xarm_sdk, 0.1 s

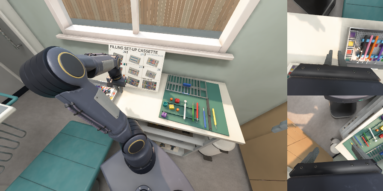R 413 -167 309, 0 0 -100, 0 100 0, 110. L 176 517 97, 0 0 -100, -60 80 1, 17. Base. Head 52 52. Camera 18 60 621, 39 49 -78, 78 -62 0
right.set_servo_cartesian([412.9, -166.9, 309.2, -179.9, -0.1, 180.0])
right.set_gripper_position(850)
left.set_servo_cartesian([175.8, 516.7, 96.7, 179.6, -0.1, -143.1])
left.set_gripper_position(129)
base.move(0.0, 0.0, 0.0)
head.move(51.5, 51.6)

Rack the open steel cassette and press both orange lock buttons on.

right.set_servo_cartesian([412.6, -166.9, 309.4, -179.9, -0.1, 180.0])
left.set_servo_cartesian([214.9, 465.0, 97.1, 180.0, 0.0, -143.1])
left.set_gripper_position(134)
